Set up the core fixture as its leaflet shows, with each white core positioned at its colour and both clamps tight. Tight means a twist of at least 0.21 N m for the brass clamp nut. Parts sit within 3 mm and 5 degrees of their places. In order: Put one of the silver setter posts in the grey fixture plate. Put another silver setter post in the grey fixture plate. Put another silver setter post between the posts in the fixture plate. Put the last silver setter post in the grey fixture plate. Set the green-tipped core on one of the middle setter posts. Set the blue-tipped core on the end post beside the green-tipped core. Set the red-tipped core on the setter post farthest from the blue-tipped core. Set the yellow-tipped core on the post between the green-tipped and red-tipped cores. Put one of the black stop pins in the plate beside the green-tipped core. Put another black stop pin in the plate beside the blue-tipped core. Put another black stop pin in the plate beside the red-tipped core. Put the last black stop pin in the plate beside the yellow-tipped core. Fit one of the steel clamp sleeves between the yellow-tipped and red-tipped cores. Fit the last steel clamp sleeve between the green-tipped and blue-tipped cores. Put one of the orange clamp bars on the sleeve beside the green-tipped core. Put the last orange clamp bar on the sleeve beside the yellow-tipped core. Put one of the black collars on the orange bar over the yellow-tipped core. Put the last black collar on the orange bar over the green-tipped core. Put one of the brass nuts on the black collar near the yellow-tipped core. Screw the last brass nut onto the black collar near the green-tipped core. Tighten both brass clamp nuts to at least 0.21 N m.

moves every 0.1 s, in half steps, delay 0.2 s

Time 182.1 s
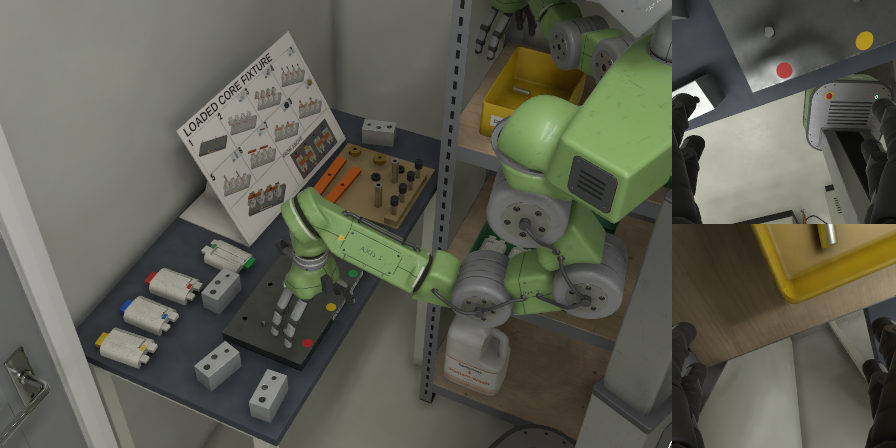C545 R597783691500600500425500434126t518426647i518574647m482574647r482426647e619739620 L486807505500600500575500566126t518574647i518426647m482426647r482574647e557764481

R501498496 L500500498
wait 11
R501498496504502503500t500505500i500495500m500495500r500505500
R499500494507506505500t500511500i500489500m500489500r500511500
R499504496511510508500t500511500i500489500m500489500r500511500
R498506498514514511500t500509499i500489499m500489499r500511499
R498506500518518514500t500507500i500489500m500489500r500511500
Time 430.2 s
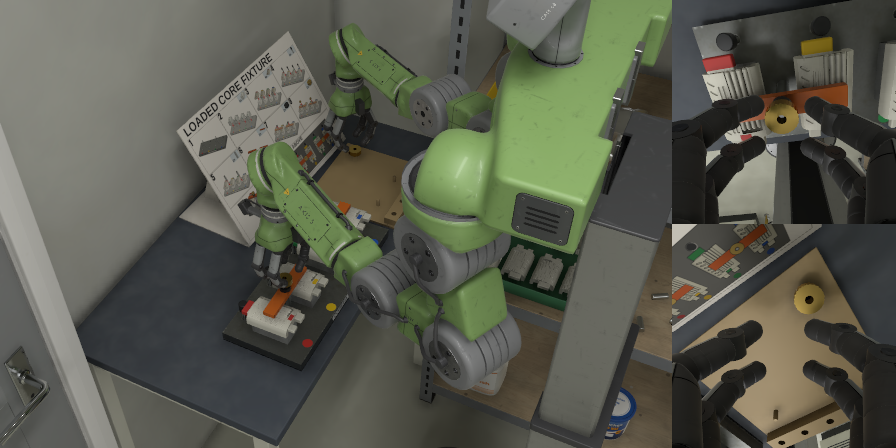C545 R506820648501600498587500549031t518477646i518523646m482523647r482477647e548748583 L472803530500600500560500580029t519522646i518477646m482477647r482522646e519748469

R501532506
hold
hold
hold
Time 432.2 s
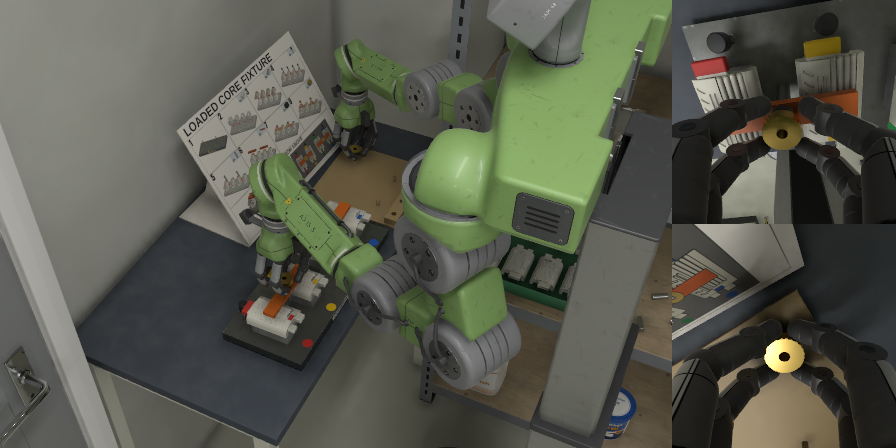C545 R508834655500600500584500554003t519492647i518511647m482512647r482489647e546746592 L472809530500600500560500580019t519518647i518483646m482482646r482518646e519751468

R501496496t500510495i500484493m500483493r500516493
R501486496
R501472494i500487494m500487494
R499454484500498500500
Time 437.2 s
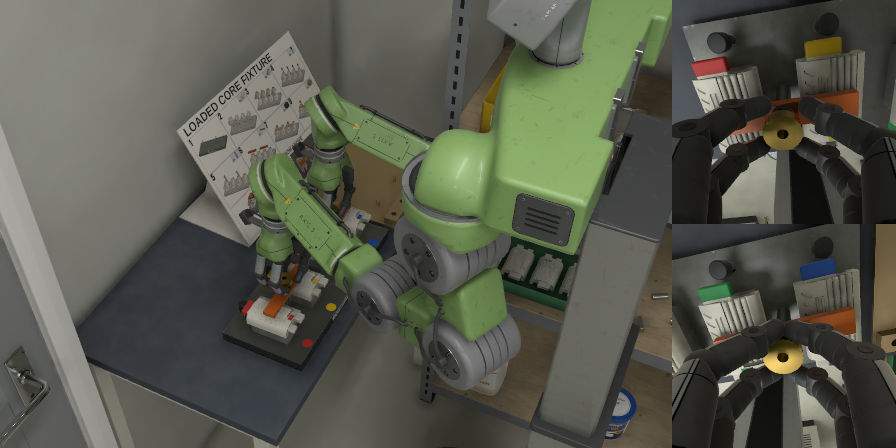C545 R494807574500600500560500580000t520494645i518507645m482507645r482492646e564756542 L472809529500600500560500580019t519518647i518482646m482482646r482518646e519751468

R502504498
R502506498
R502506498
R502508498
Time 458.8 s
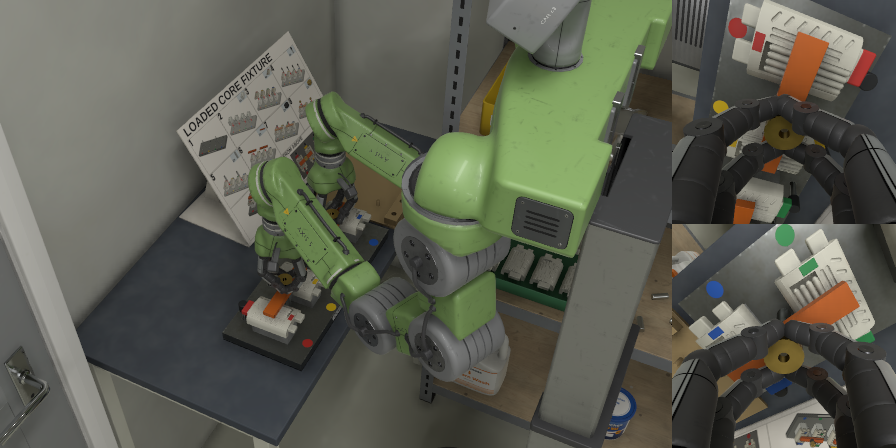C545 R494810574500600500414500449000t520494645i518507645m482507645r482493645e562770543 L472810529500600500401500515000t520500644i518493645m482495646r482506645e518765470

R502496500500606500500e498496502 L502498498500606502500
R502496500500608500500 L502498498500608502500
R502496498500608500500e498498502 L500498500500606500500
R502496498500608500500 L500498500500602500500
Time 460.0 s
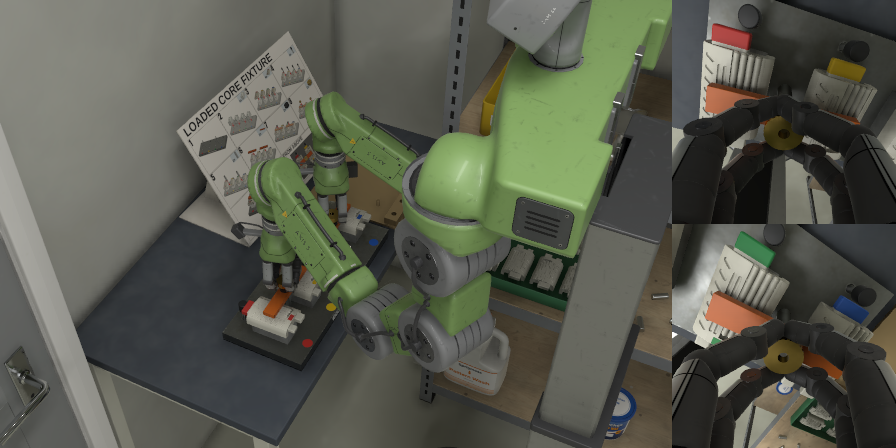C545 R495810574500600499491501600000t520494645i518507645m482507645r482493645e560774544 L472810529501600499522500598000t520500644i518493645m482494646r482506645e517771471

Ri500488494
hold
L500498498500500500500
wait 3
L500498498500500500500
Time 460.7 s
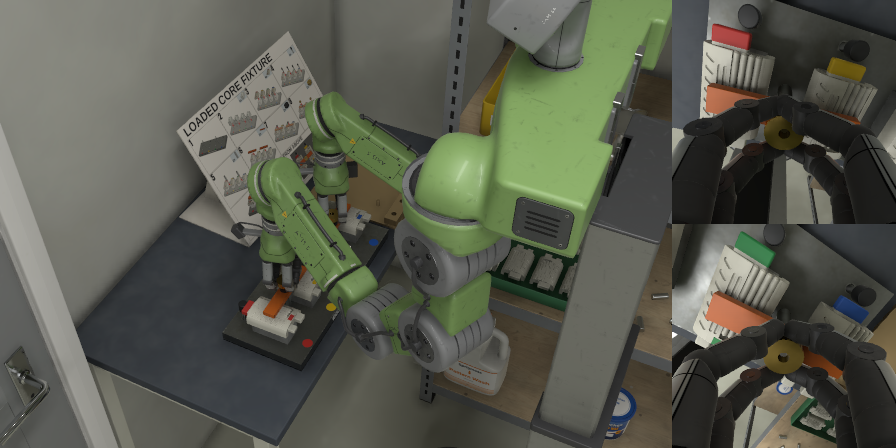C545 R495810574500600499491501600000t520494645i518507645m482507645r482492645e560774544 L472810529501600499522501598000t520500644i518493645m482495646r482506645e517771471

hold
Lt498490494i500520489
Lt498491494i500519489m500520489r500480489
Rt499507496r500512494 Lt499492494i500518490m500519489
R500498500502498500500t499503499i500493497m500493497r500507497 L500498500502496500500t499499497i500510494m500511493r500488493
R500498500500494500500t499496501i500502500m500502500r500498500 L502496500502490502500t499511501i500497500m500498499r500502499
R500496498500488500500t499492501i500508501m500508501r500493501 L502496500502486502500t499519503i500488502m500489501r500510501
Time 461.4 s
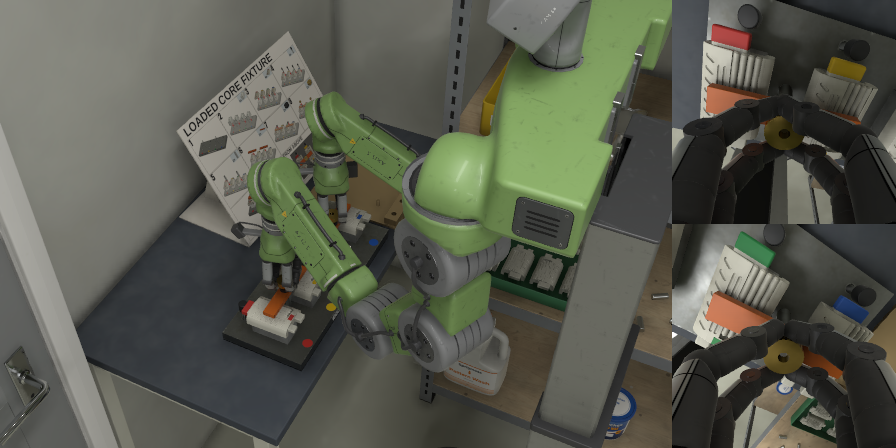C545 R495810574500600499491501600000t520494645i518507645m482507645r482492645e560774544 L472810529501600499523501597000t520500644i518493645m482495646r482506645e516771471

R500498498500480500500t499491501i500508501m500509501r500493501 L502496502502478500500t499519503i500486503m500488501r500511501
R502498498500460500500t499493501i500508501m500508501r500494501 L500498500500458500500t499513502i500488502m500489501r500510502
R502500498500438500500t500497501i500503501m500505501r500496501 L501500496500436500500t499503501i500494501m500494501r500505501
R502500498500410500500t499500500m500501500r500499500 L503500496500412500500t499498500i500500501m500500501r500500501
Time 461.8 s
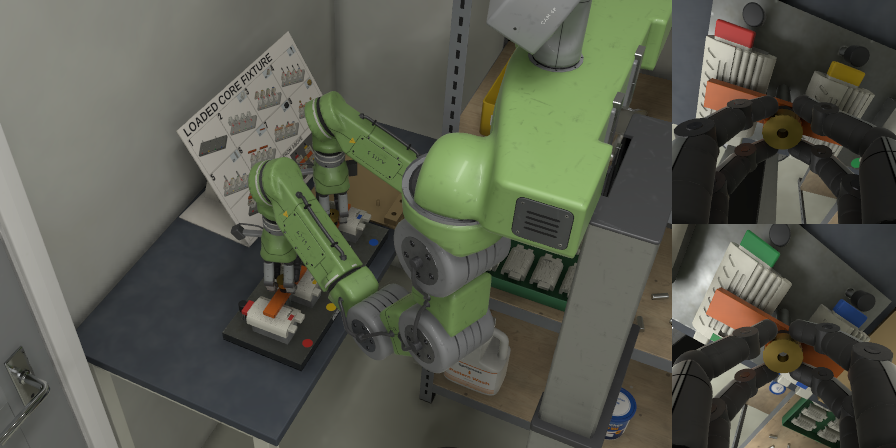C545 R494810574500600500483500598011t519486646i518513646m482513646r482486646e560773544 L472810530500600500513500599016t520517645i518485646m482486646r482513646e517770471

R502500498500392500500t500501500i500499500m500499500e507480497 L503498496500392500500t499496500i500503500m500502500e500494498
R503498496500384500500r500501500 L502498498500384500500t500497500r500498500
R502498498500380502500 L502498498500380500500i500503499
R502500498500380502500 L502500498498382500500m500501500
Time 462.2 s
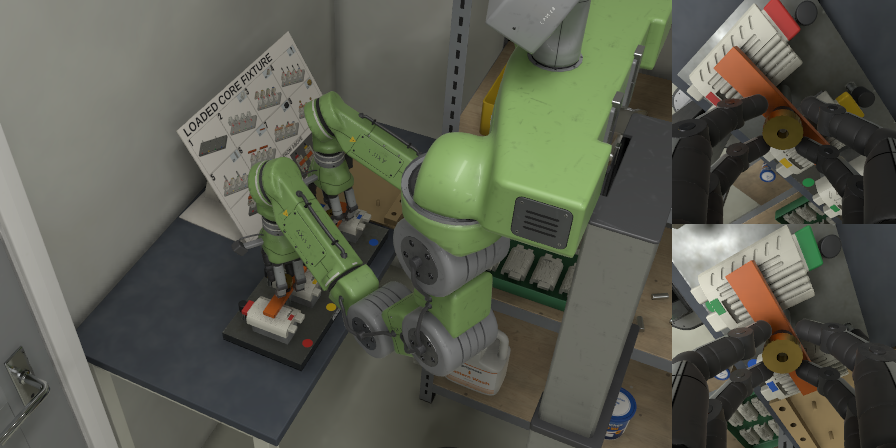C545 R494810574501600500430501571017t518484647i518516647m482517647r482484647e561771544 L472810529500600500454500589022t518519646i518481648m482482647r482517647e517769471

R502498498500382500500 L500498498500382500500m500501500
R500498498500382500500 L500498498500382500500t500499500
R500498498500382500500 L500500498500380500500i500501500
R502500498500382500500 L502500498500380500500
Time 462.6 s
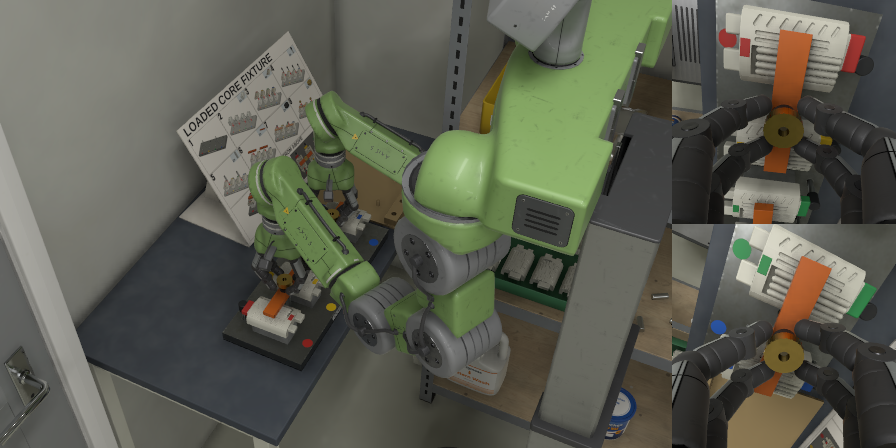C545 R495810574500600500400500492016t518484647i518516646m482516646r482484647e562767543 L472810529500600500403500523018t519517646i518483647m482484647r482516647e518765470

R502498498500382502500 L502498498500382500500i500501500
R502498498500380502500 L502498498500382500500
R500498498500380500500 L500498498500380500500
R500498498500382500500 L500500498500380500500
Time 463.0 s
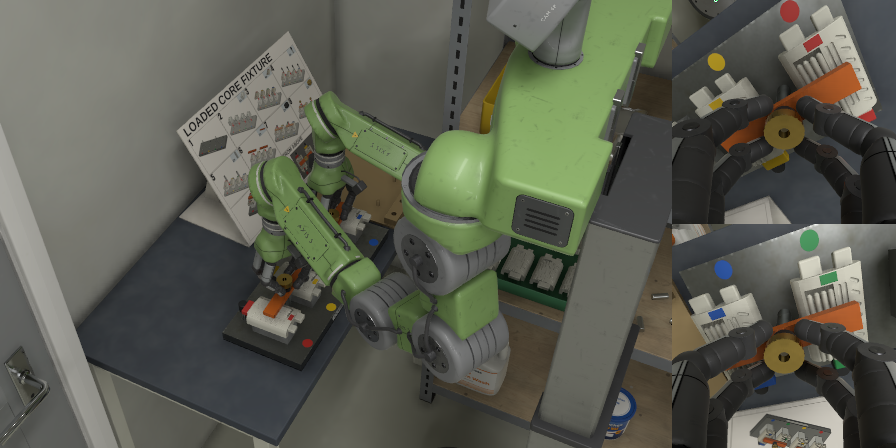C545 R495810574500600500441500419016t518484647i518516646m482516646r482484647e563764543 L472810529500600500420500440016t519516646i518484647m482484647r482516647e518761469

R502498498500382500500 L502498498500382500500
R502500498500380502500 L502498498500382500500
R500498498500382502500 L502498498500382500500
R502498498500382502500 L501500496500380500500
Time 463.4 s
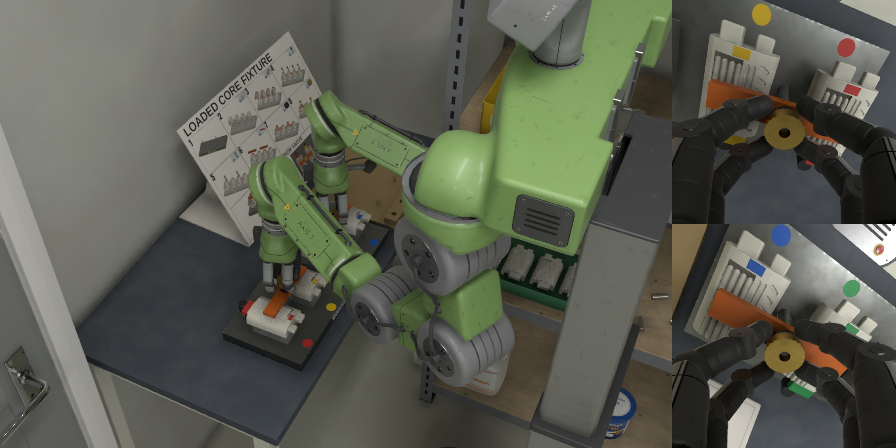C545 R495810574501600499524499403016t518484647i518516646m482516646r482484647e563760542 L472810529500600500494500400016t519516646i518484647m482484647r482516647e518757469

R502498498502382500500 L500498498500380500500
R502500498502380500500e500494498 L502498498500382502500e500488500
R500498498500380502500 L502498498500382502500
R500498500500380502500 L502500498500380500500
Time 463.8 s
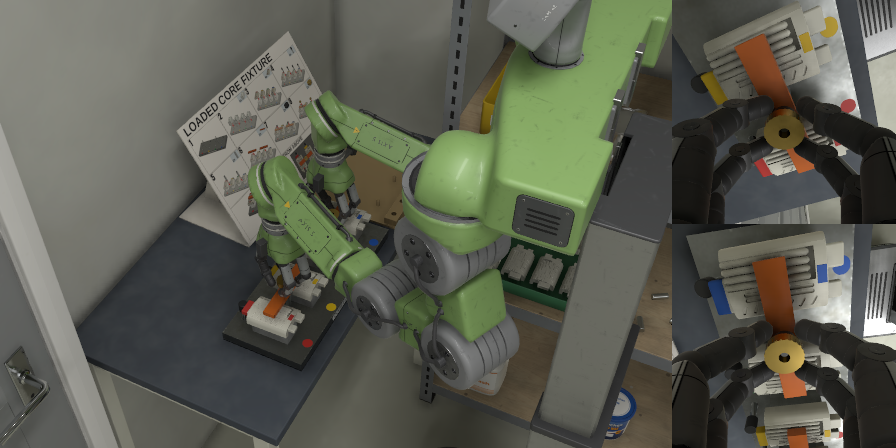C545 R494810574500600499584499445016t518484647i518516646m482516646r482484647e564757542 L472810529501600500564500423016t519516646i518484647m482484647r482516647e519753468

R502498498500382500500 L500498498500382500500
R502498498500380500500 L502498498500380500500e500498500
R502498498500382502500e500498500 L502498498500382500500
R502498498500382502500e502508500 L500500498500380500500e500500500
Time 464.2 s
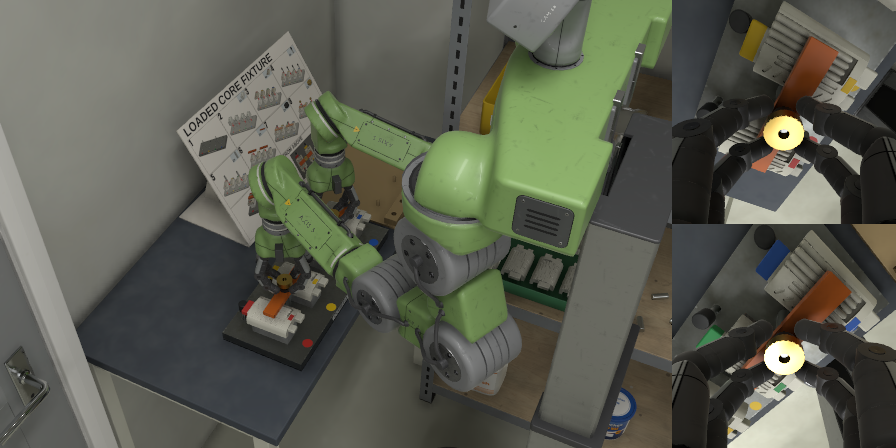C545 R494810574500600500596500529016t518484647i518516646m482516646r482484647e564755542 L472810529501600500600499499016t519516646i518484647m482484647r482516647e519749468

R502498498500388500500 L500498498500388502500
R500498500500412500500 L502498498500412502500e500498500
R500500498500442500500e498500502 L502498498500442500500
R502500498500470500500 L502500498500472500500
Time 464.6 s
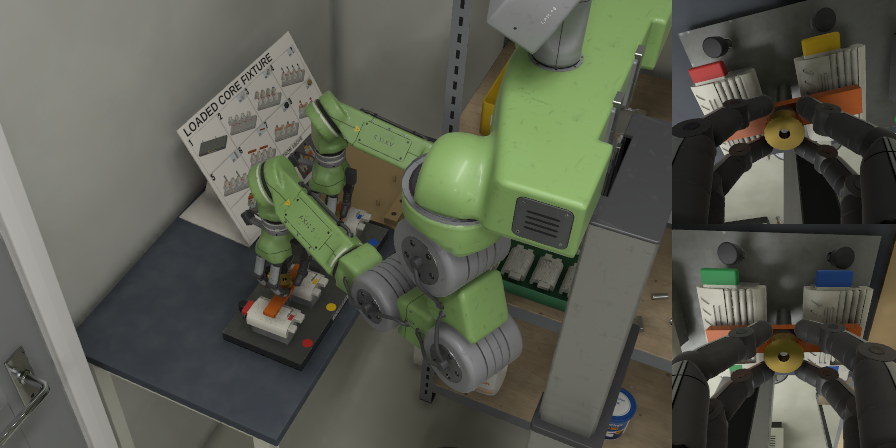C545 R494810574500600500541500591016t518484647i518516646m482516646r482484647e564754542 L472810529501600500566500576016t519516646i518484647m482484647r482516647e519749468

hold
L500498498500500500500
hold
R500498498t500504500i500497500m500497500r500504500 Lt500498501i500504500m500503500r500496500
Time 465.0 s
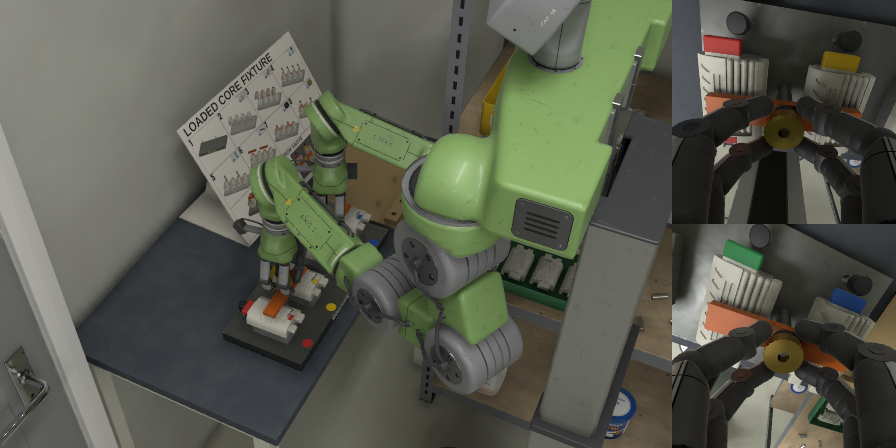C545 R494810574500600500505500600016t518484647i518516646m482516646r482484647e564754542 L472810529500600500535500594016t519516646i518484647m482484647r482516647e519749468

R500498498500504500500t500505500i500495500m500495500r500506500 Lt500496501i500505500m500505500r500494500
R502498498500506500500t500506500 L502498498500502500500t500496500i500505500m500505500
R502498498500510500500t500505500i500495500m500495500r500501500 L502500498500504500500t500494500i500505500m500505500r500494500
R502498498500516500500t500501500i500495500m500495500 L502500500500506500500t500494500i500506500m500505500r500499500
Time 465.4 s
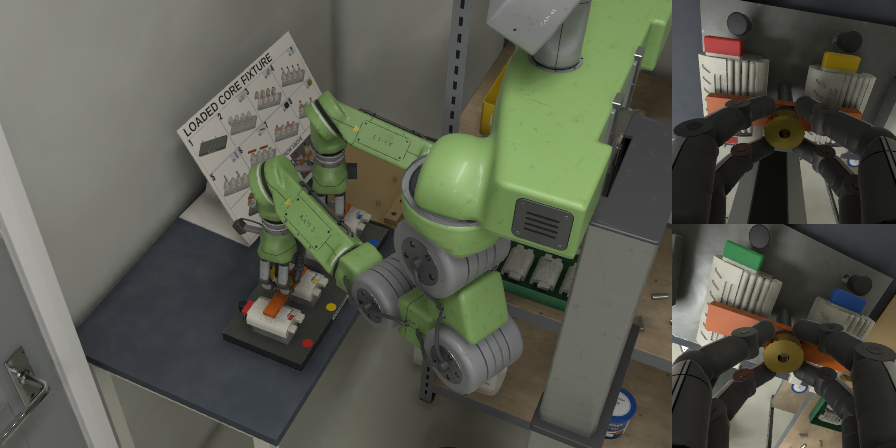C545 R494810574501600500506500600010t518487647i518514647m482514647r482487647e564754542 L472810529500600500535500594012t519514647i518487647m482486647r482513647e519749468

R500500500500528500500t500500499i500494500m500499500 L502498500500510500500i500501500m500505500
R502500500500542500500i500494499m500500499 L502498498500516500500t500494499i500500499m500506499r500501499
R502500498500560500500t500506498i500495498m500493498r500506498 L500500498502526500500t500495498i500508497m500506497r500492497
R501498496502578500500t500511496i500488494m500485494r500515494 L500500498502540500500t499490495i500517493m500514493r500484493
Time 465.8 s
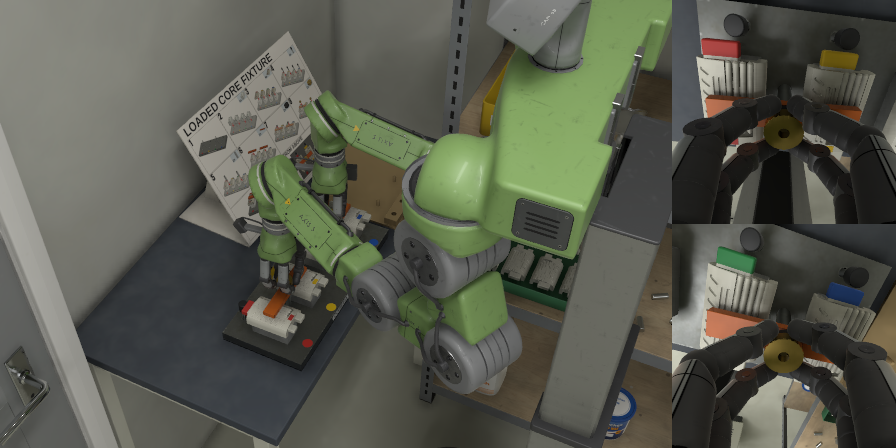C545 R494810574501600500518500598005t518489647i518510647m482511647r482487647e564754542 L472810529500600500539500592003t519509647i518490648m482490647r482511647e519749468

R501498496502596500500t500514494i500484491m500480491r500519491 L502498498500560500500t499485492i500525488m500522488r500476489
R502498498500606500500t500513494i500482490m500480490r500520490 L502498498500580500500t499487493i500521489m500519490r500479490
R502498498500612500500t500513493i500481489m500478488r500521489 L502498498500594500500t499490495i500517492m500515493r500484493
R500496498500612500500t499514493i500480489m500478488r500521489 L502496500502602500500t499489495i500520491m500515492r500483492
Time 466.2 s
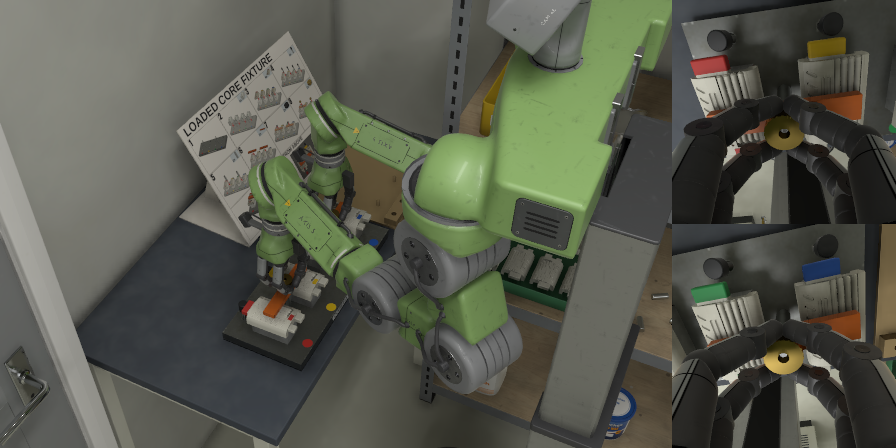C545 R494810574500600500567500575000t519493646i518506646m482509646r482491646e564757542 L472810529500600500564500577000t519506646i518492647m482493646r482509646e519750468

R500496498500612500500t499513493 L502496500502606500500t498488494i500522489m500516491r500482491
R500496498500612500500 L502496500500608500500t498487493i500524487m500519490r500480489
R500496498500612500500 L502496500500608500500t498487493i500525487
R500496500500612500500 L502496500500608500500
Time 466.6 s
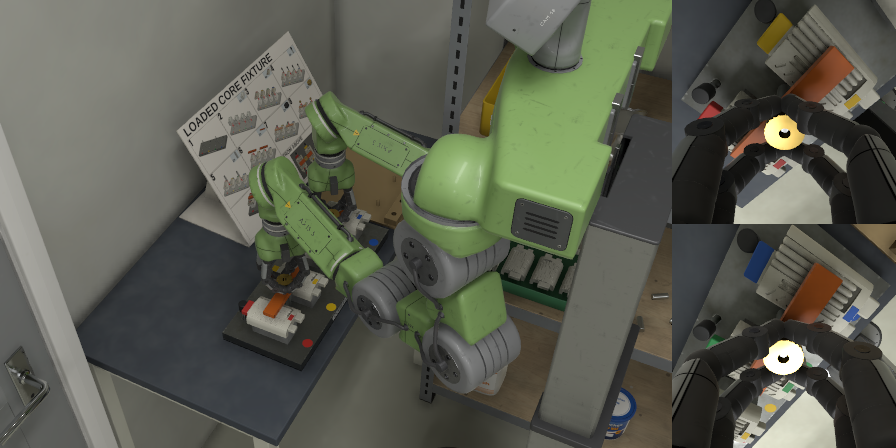C545 R495810574500600499600500503000t520495645i518506646m482507646r482492646e564761542 L472810529500600500599500516000t520504646i518492647m482496645r482505645e519753468

R500496500500612500500 L502496500500608500500
R500496500502612498500 L504496499500608500500
R500496500502610498500 L504496499500606500500
R500496500500612500500 L504496499500606500500
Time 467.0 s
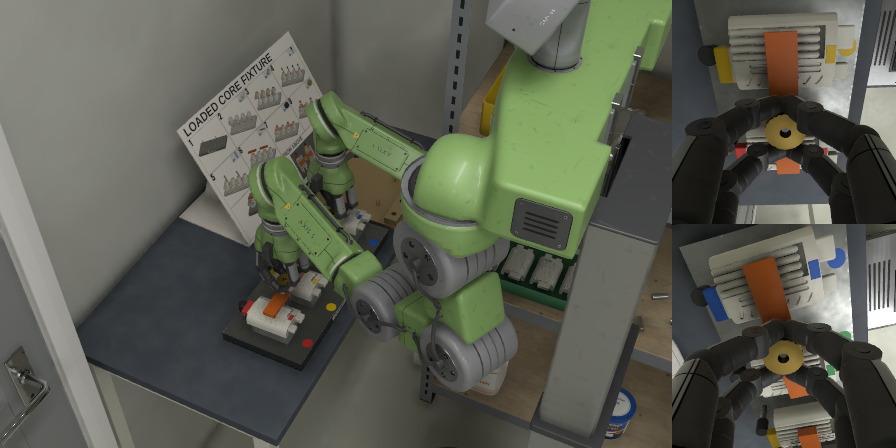C545 R495810574500600499571500429000t520495645i518506646m482507646r482492646e563765543 L471810529500600500581500441000t520504645i518492647m482499644r482505645e519756468

R500496500500612500500 L502496498500606500500
R500496500500612500500 L502496498500608500500
R500496500502612500500 L503496496500608500500
R500496500502612500500e495504503 L503496496500608500500
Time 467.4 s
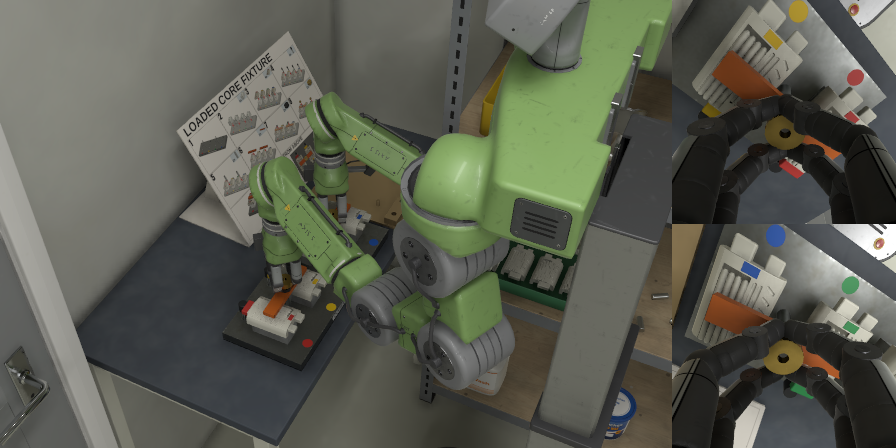C545 R495810574500600499497499400000t520495645i518506646m482507646r482492645e562769543 L472810529500600500517500401000t520501644i518494646m482499644r482505645e519759469

R502496500500612500500e498494502 L503496496500606500500
R502496500500612500500 L503496496500608500500
R502496500500610500500e495500503 L501496496500606500500
R502496500500610500500 L501496496500606502500
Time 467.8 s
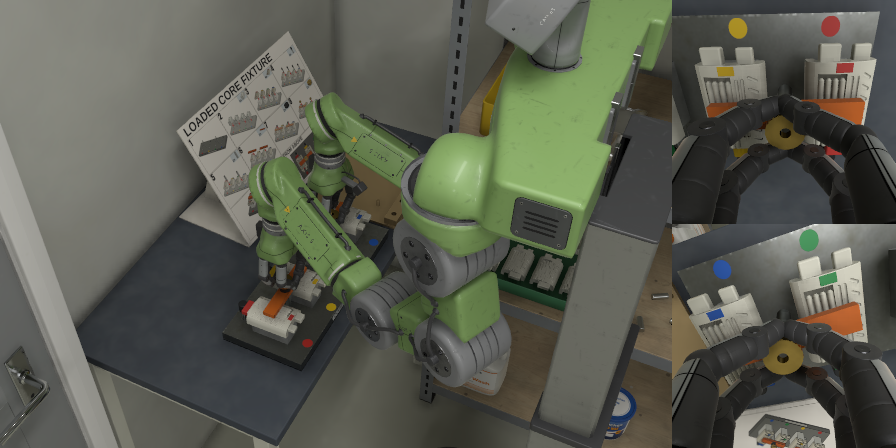C545 R494810574500600500433500426000t520495645i518506646m482507646r482492645e562770543 L472810529500600501451501413000t520501644i518494646m482500644r482505645e518762469

R502496500500612500500e498494502 L501496496500608502500
R502496500500614498500 L500496498500608500500
R502496498500612498500e498496502 L500496498500606500500
R502496498502612500500 L500496498500606502500
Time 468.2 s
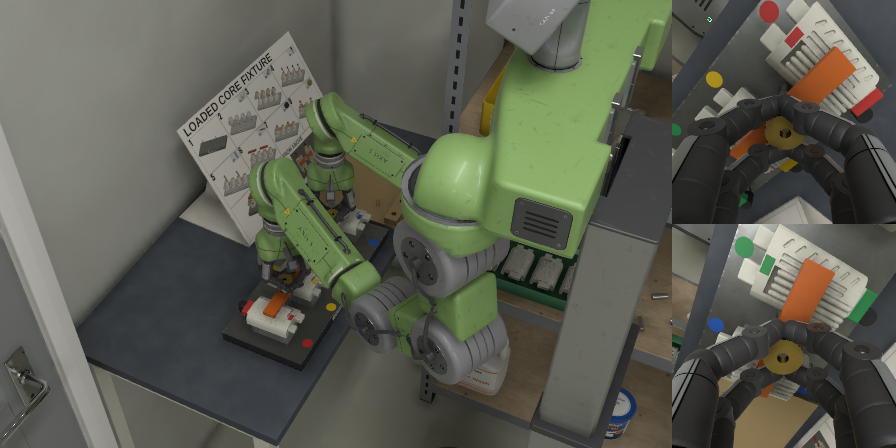C545 R494810574500600499400500497000t520495645i518506646m482507645r482492645e561771543 L472810529500600500404500473000t520500644i518494646m482500644r482505645e518765469

R502496498502612500500 L500496498500608502500
R502496498500606500500 L498496498500608500500
R502496498500584500500 L498496498500606500500
R502496498500556500500 L500496498502606500500
